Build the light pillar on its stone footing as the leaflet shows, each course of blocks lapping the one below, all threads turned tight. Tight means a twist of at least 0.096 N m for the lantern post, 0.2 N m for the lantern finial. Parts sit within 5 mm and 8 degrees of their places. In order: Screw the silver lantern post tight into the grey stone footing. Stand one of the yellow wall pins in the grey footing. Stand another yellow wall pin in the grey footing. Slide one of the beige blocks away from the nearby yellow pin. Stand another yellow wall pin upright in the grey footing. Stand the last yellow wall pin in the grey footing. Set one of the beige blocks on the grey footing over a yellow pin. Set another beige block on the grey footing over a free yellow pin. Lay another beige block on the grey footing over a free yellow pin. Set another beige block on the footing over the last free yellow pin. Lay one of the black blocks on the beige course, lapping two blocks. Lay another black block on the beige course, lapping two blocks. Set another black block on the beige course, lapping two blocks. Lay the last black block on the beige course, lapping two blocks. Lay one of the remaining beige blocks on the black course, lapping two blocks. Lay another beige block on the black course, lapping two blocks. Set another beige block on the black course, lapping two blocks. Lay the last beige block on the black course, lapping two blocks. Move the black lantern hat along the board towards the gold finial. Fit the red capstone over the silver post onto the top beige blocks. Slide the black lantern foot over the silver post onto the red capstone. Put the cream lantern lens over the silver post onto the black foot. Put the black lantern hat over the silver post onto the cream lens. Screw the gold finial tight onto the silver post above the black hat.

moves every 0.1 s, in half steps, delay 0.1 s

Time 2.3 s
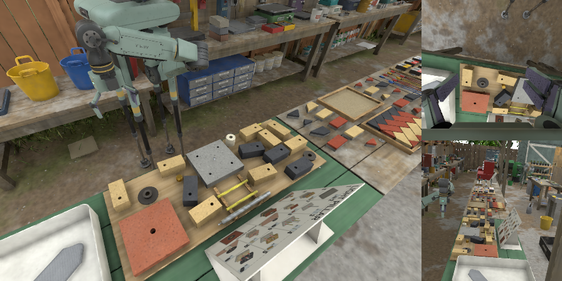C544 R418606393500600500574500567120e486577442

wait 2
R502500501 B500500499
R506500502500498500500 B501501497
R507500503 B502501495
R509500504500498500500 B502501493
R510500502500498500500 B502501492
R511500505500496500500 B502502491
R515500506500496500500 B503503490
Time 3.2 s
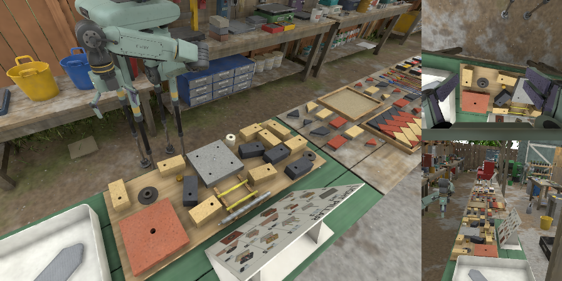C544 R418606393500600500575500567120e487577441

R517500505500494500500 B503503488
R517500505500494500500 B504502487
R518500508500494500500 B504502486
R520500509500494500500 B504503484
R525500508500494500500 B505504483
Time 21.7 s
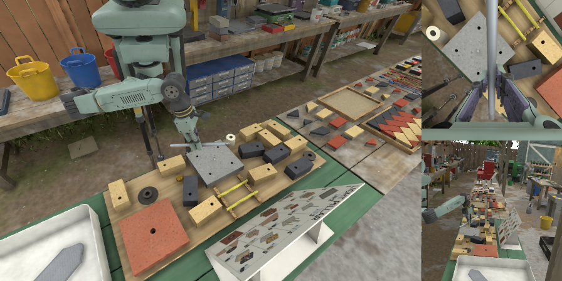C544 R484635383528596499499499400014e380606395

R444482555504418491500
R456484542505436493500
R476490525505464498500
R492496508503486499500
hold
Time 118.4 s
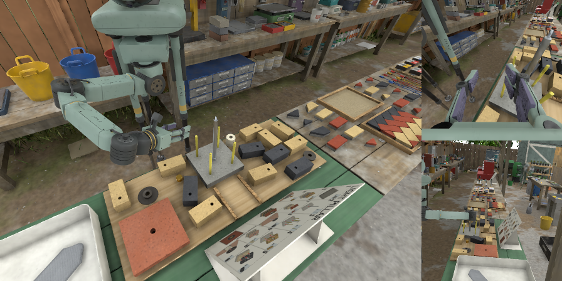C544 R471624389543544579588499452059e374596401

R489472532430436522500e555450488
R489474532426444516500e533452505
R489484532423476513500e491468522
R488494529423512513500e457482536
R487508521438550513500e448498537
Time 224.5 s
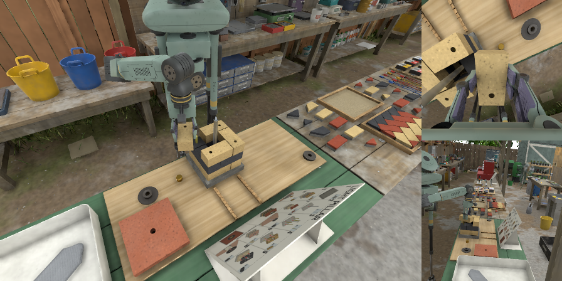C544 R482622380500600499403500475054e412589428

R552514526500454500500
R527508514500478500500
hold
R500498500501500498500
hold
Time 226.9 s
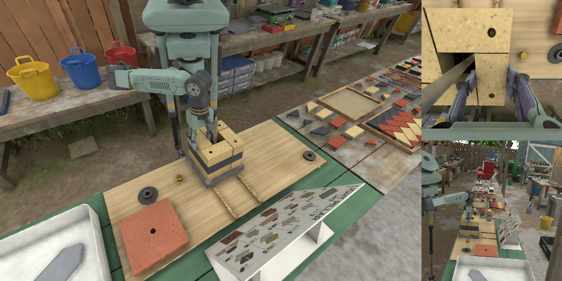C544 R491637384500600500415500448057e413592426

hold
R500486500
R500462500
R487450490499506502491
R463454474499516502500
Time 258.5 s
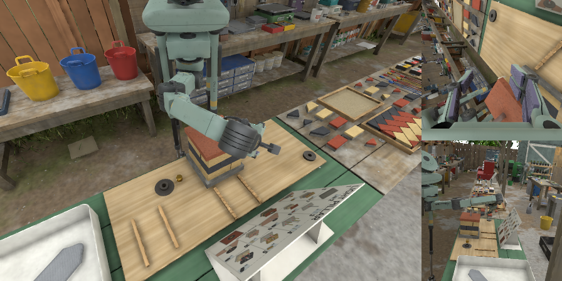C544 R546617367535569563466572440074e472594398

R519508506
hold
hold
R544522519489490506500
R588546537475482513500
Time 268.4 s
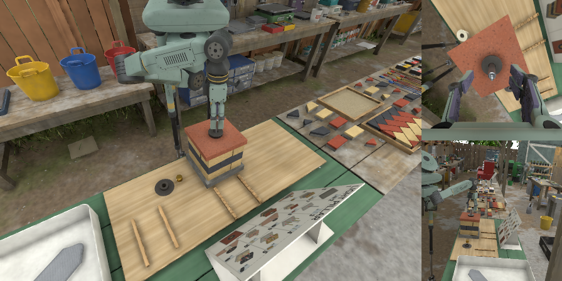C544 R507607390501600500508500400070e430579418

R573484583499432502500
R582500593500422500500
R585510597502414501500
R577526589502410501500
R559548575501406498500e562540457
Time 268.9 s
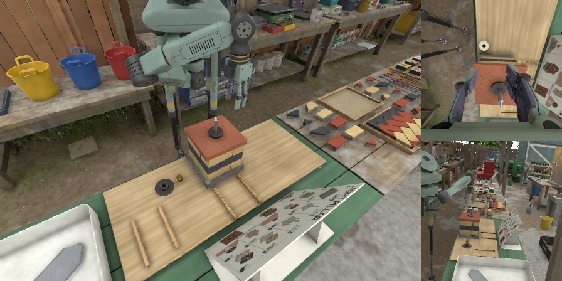C544 R527604412499600499569500427057e447580409

R536574554501404498500e530542469
R514600534503400499500e499540482
R493618512502406501500e474548489
R477626497500414500500e457558493
R472624490501422498500e447552502
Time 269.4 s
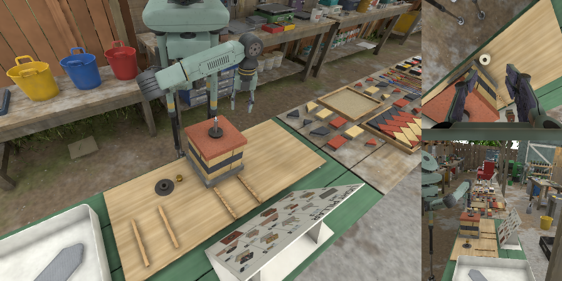C544 R533625422499600500600501497057e449589404

R472618490501430498500e451552503
R477600493500448500500e468554499
R487582495500466500500
R494554498500484500500
R498522499
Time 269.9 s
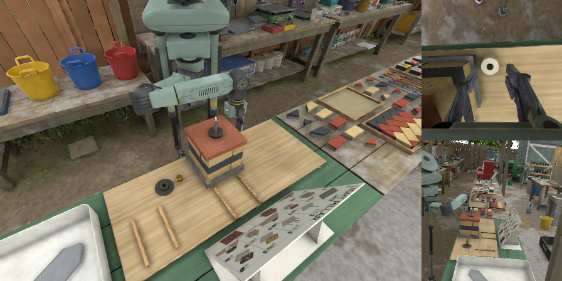C544 R527654420500600500587500550057e439604403

hold
R500500500500500500500
R500500500
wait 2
R497518501
R497538501
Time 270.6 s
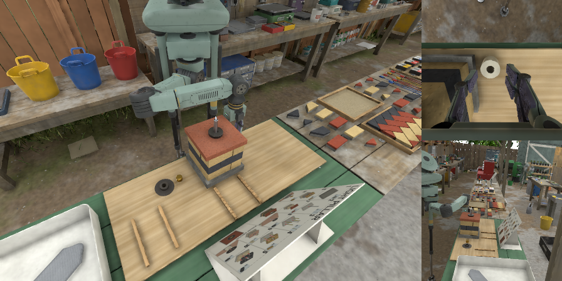C544 R527657420500600500585500552057e439606403

R499550502
R499552502
R500542500
R500530500500500500484
R500516500
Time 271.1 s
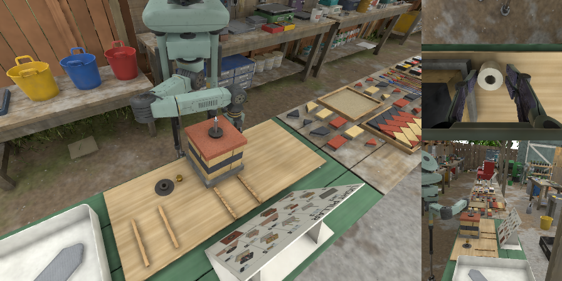C544 R527669421500600500585500552057e438612402

hold
hold
hold
hold
R500496500
R500474500
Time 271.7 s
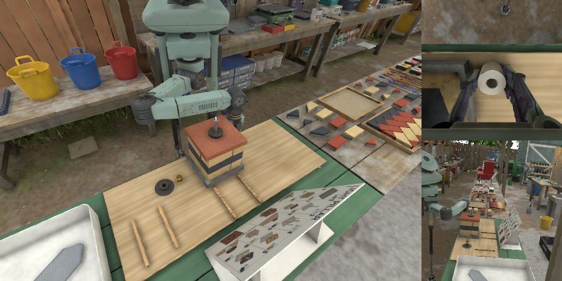C544 R527670421500600500585500552045e438612402

R502448501
R508428506
R514418508
R517412507
R518406499
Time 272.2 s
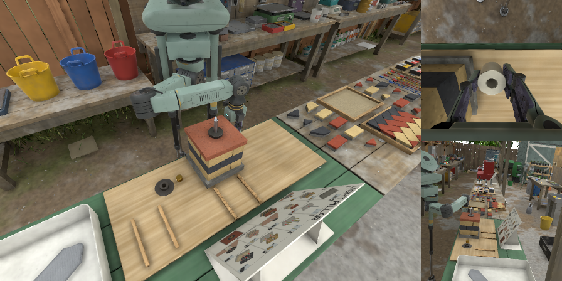C544 R528657422500600500585500552045e440605403

R511400479
R503390458
R497384445
R493384439e506448516
R488386436e498426532
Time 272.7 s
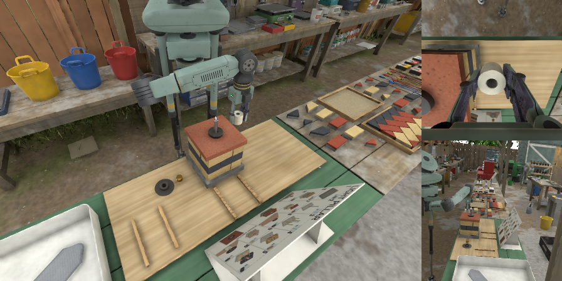C544 R530629414500600500585500552045e444593404

R479390432e495432533
R457406432e485462524
R434424431
R416460441
R412486452e440506529
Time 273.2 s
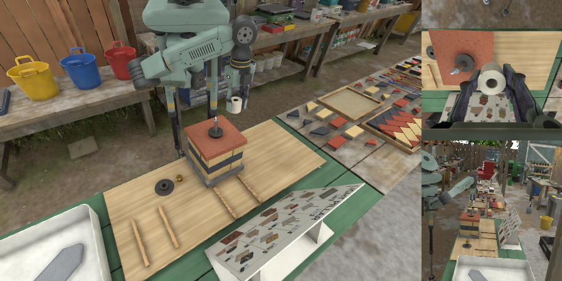C544 R521602397500600500585499552045e441581411

R428504461e447504528
R450506468e465502520
R475506481
hold
hold
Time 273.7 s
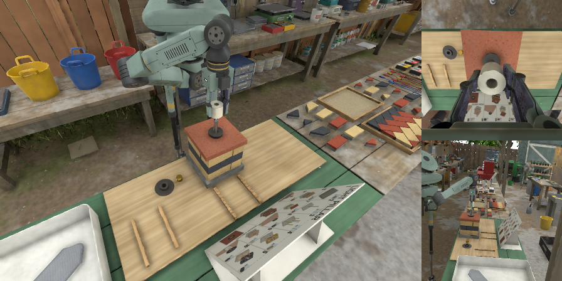C544 R505601388500600500585500552045e431582416

R500500500
hold
hold
hold
R502500501
R503504499
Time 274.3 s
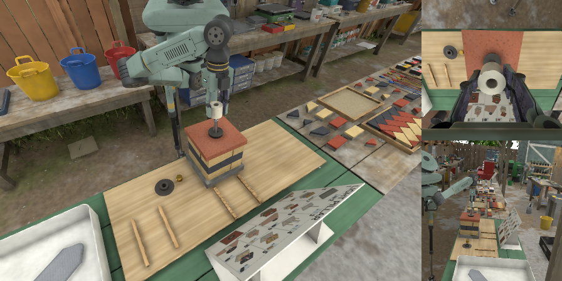C544 R505601388500600500585500552045e431582416

R503512499e494500504
R500522500e489496511
R500524500e486494513
R500526500e486496512
R500536500e485508505
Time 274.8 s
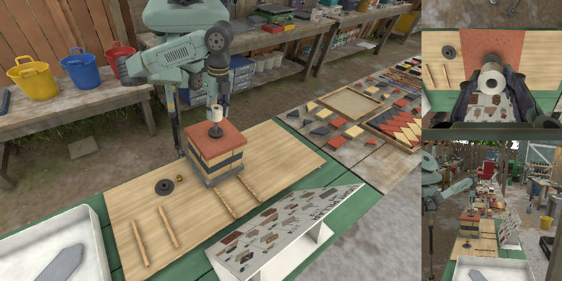C544 R506605388500600500585500552045e429582417

R500546500e485520500
R500552500
R500552500
R500540500
R500526500
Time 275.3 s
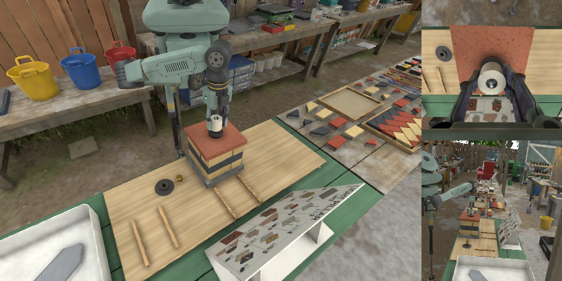C544 R506619388500600500585500552045e426587417

R500512500
R500504500
hold
hold
R500502500500500500515
hold
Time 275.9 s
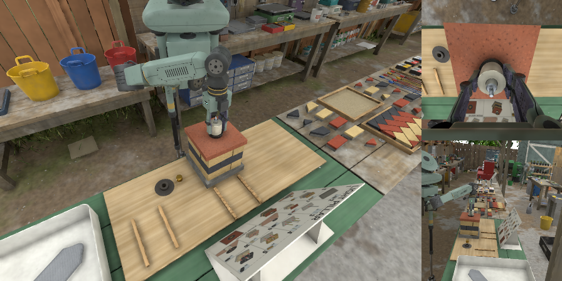C544 R506621388500600500585500552045e425588417

hold
hold
hold
hold
R500484500
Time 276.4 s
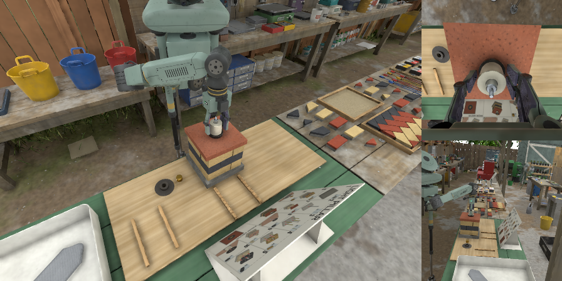C544 R506621388500600500585500552060e425588417

R500460500
R500436500
R498422499
R481418488500504500492
R453426472500512500500e495468522
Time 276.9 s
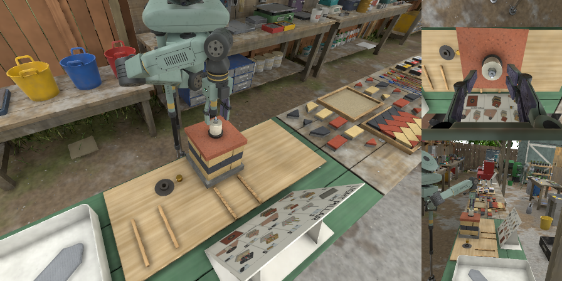C544 R505607387500600500585500552060e428583418

R430460460500518500500e476486527
R414510451500522500500e458514523
R413556448500522500500e448540519
R421580451500522500500e448544519
R431590458499522502500e452524532
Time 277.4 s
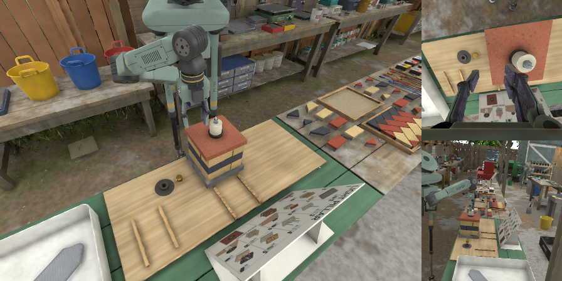C544 R484609375501600500594499535052e418585424

R432596460499522502500e456520533
R436596462500520500500
R438596461498520499500
R438600463498520499500
R437600465499518502500
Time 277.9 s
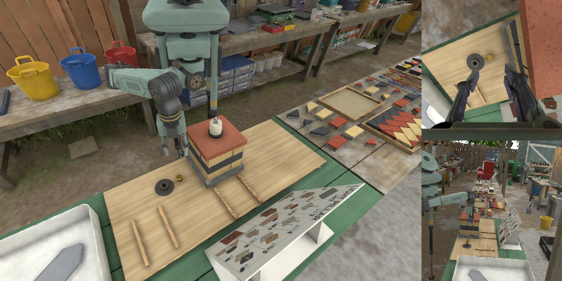C544 R467635364501600500599499516052e408596429

R439600464499518502500
R449594467498516499500
R460586477498514499500
R476570485
R490546493499504502500
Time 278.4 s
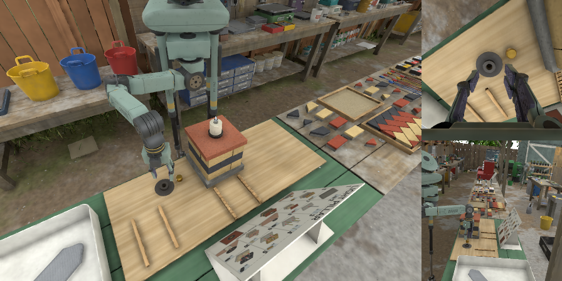C544 R455657357501600500600499503052e404606431

R496520498
hold
R500498500
hold
hold
hold
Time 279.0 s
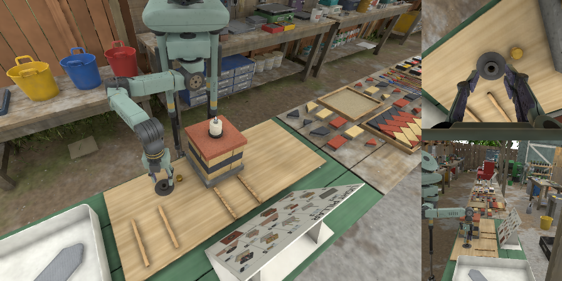C544 R454661357500600500600500502052e403609431

R501522498
R499544497
R501550498
R500538500501500498460
R500520500501500498460
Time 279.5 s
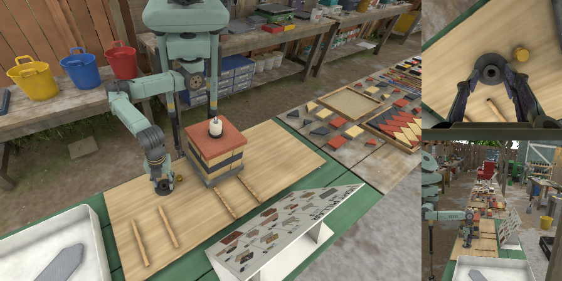C544 R454669356500600500600500502052e403612431

R500506500500500500460
R500500500500500500460
R500500500500500500462
hold
hold
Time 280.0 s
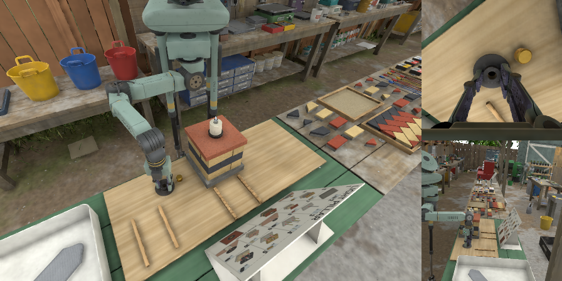C544 R454671356501600500600499502034e403614431

hold
R500496500
R500470500
R500442500
R504418502
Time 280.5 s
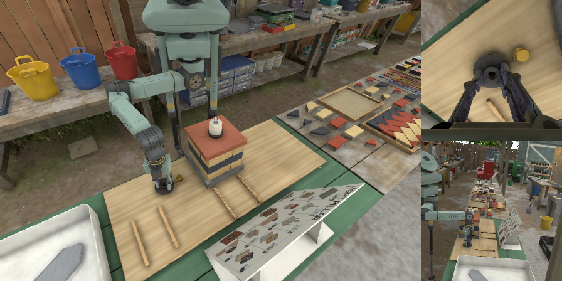C544 R454667356501600500600499502034e403613431

R508408506
R524396515
R542392524
R554384531
R557388535
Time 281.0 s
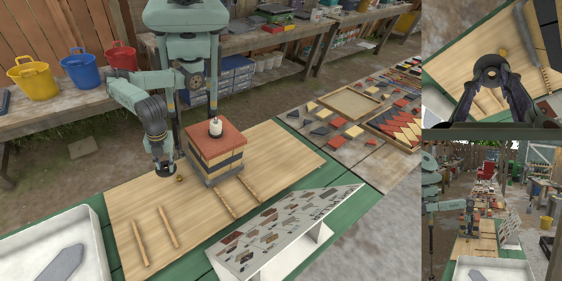C544 R461640360501600500600499502034e406600430

R559390536
R562392537
R567392541
R575400545
R587418552e548440494
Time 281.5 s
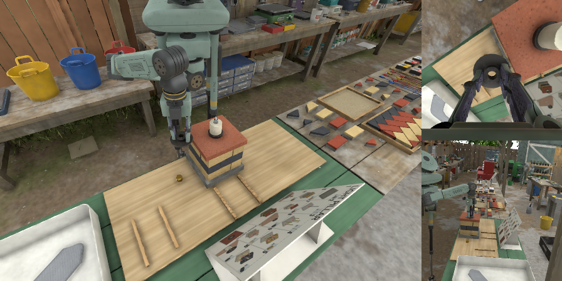C544 R479609372501600500600499502034e417581428

R597440558e548446494
R593470557e541462491
R584492553e536478487
R567506541e527500477
R547508528e520518469
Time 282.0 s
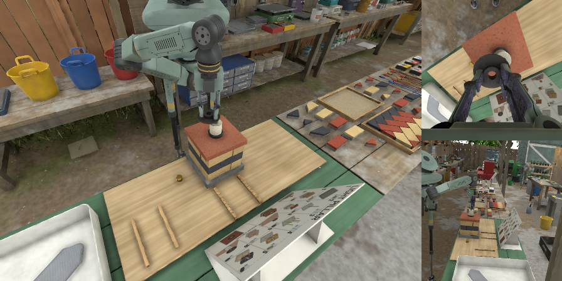C544 R501601385500600500600500502034e426572427

R526506515e512518477
hold
hold
hold
hold
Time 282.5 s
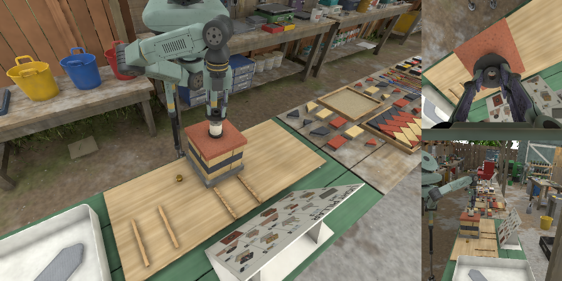C544 R505601388501600500600499502034e429574422

R501502498499500502500
R501504498
R502512501
R500520500
R500526500
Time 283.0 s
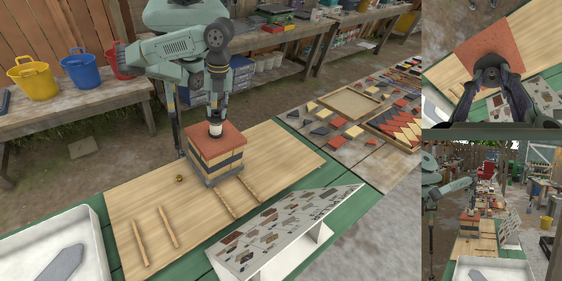C544 R505604387500600500600500502034e429575422

R500526500
R499526502
R500522500
R500514500
hold
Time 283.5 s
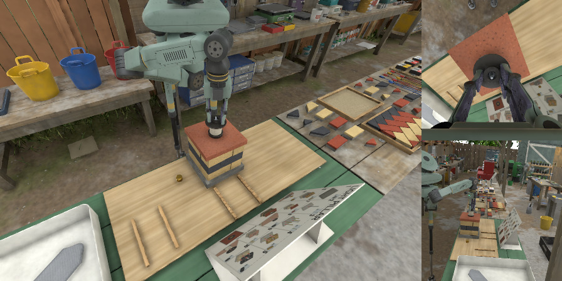C544 R505610388500600500600500502034e427578421

hold
R500504500500500500516
hold
hold
hold
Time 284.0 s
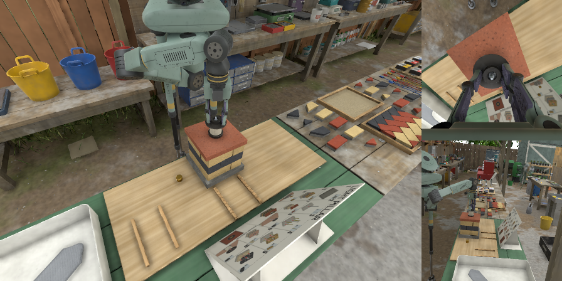C544 R505610388500600500600500502048e427578421

hold
hold
R500490489500500500492
R501476468
R500474433500504500500
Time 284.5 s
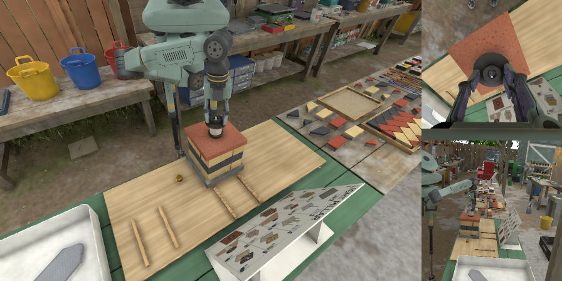C544 R505609386500600500600500502046e427578421

R502486399500506500500
R502498377499506502500
R502502366499506502500e569504460
R498504365497508501500
R492510369498508499500
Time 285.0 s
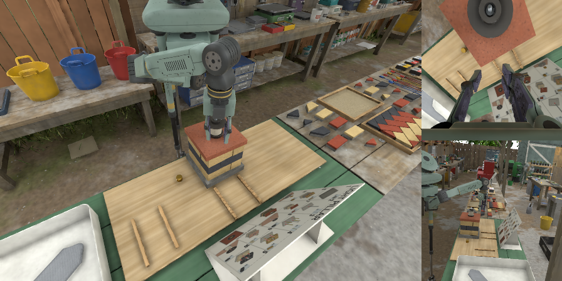C544 R506606357499600501600501497042e441578413

R477534386498510499500
R454566420497512501500
R434586466496514500500
R425594514496512500500
R424594551497510501500
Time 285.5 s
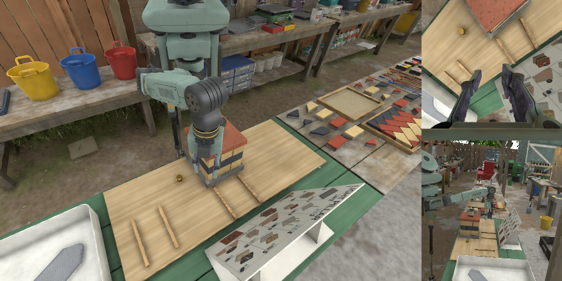C544 R495620337500600501599500487042e448585406

R432588569500508500500
R433588576501506498500
R435586577501506498500
R436586575502506501500
R440586570502506501500
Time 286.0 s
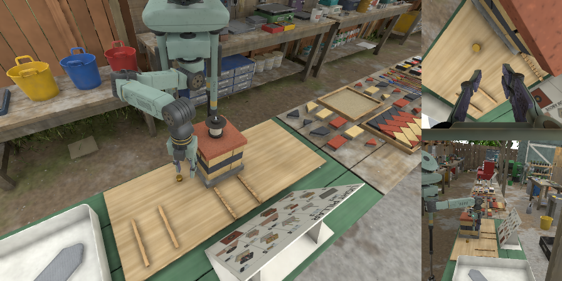C544 R477644356500600499598500480042e418596419

R453582556503506499500
R471570533
R486550518
R495522507
hold
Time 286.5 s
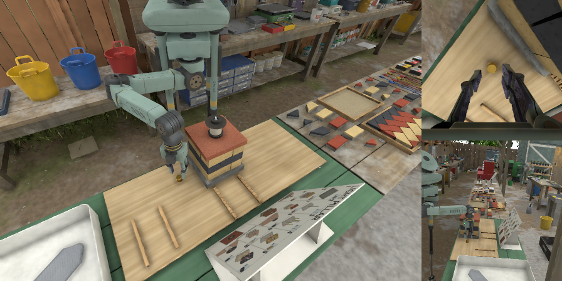C544 R468662366500600500597500477042e405605430

hold
hold
hold
R501524498500502500500
R503548499
R503554499
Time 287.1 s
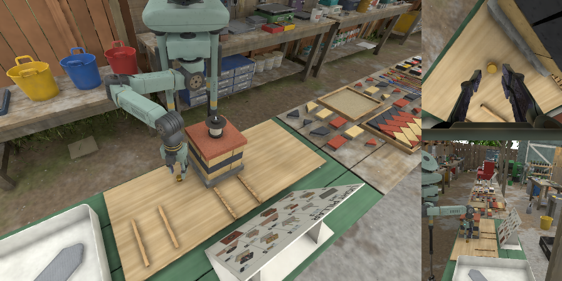C544 R468665366500600500597500477042e405608430

R500538500498500499460
R500520500497500501460
R499508502500500500460
R500502500500500500461
R498500499
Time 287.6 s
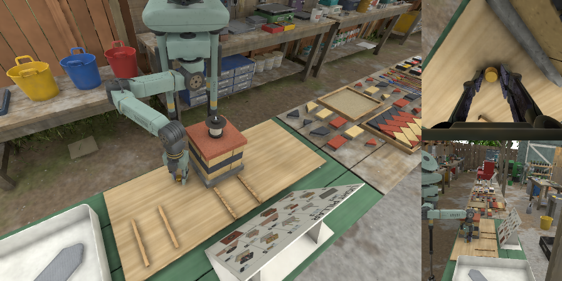C544 R469672366500600500597500477032e404610429

hold
hold
hold
R500494500
R500472500
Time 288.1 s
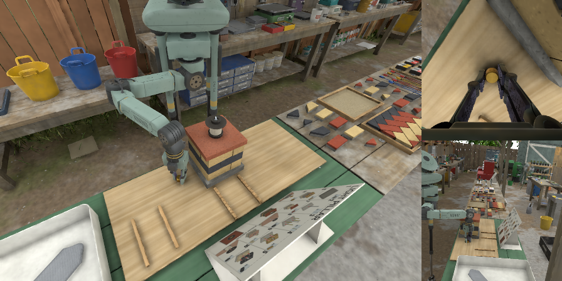C544 R468672366500600500597500476024e404610430

R500446500
R502424501500498500500
R504410502500494500500
R508400506502482501500
R514390508502470501500
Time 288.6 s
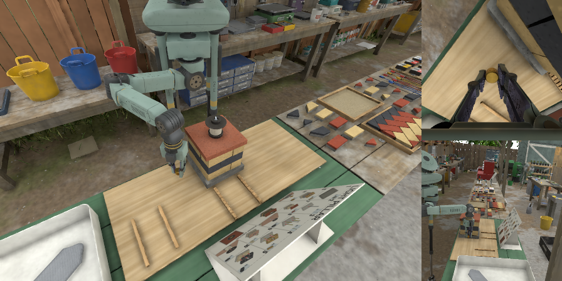C544 R469657366500600499598500478024e405603430

R518384510500460500500
R521380513500454500500
R524380515502450501500
R532378518502446501500
R544390525500444500500e539452486
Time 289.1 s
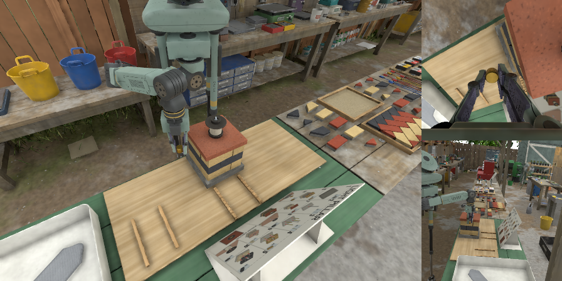C544 R474623369500600500598500520024e413588428

R558400533500442500500
R579426544499442502500
R595454553500446500500
R593480552500454500500
R576494545502466501500
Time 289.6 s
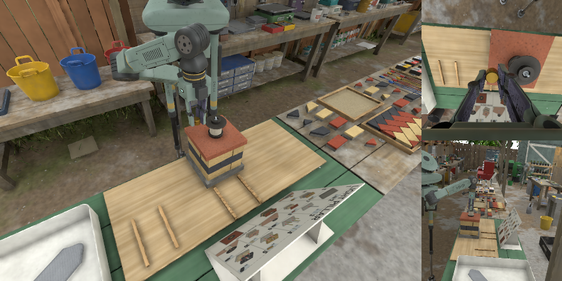C544 R494602380500600499576501565024e425580421

R561502536502476501500e531492483
R547504527501486498500e522492490
R526504515
hold
hold
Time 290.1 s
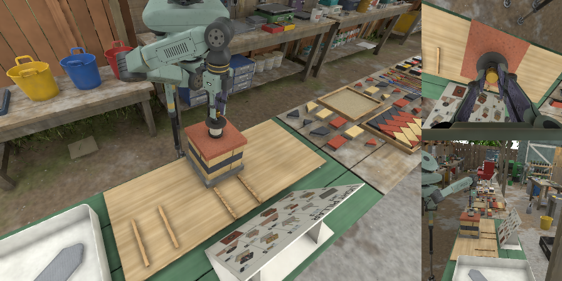C544 R506603388500600499565501576024e430579419

hold
hold
R498500499
R498502499502500501500
R497502501
hold
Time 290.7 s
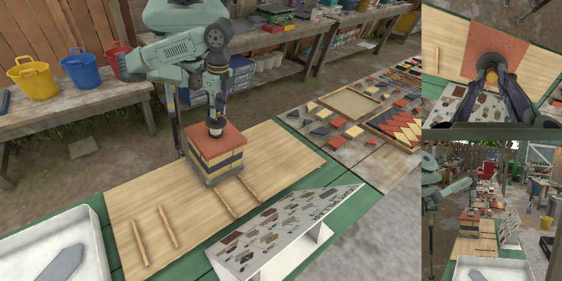C544 R505603388500600500565500576024e429579419

R500510500
R500520500
R500518500
hold
hold
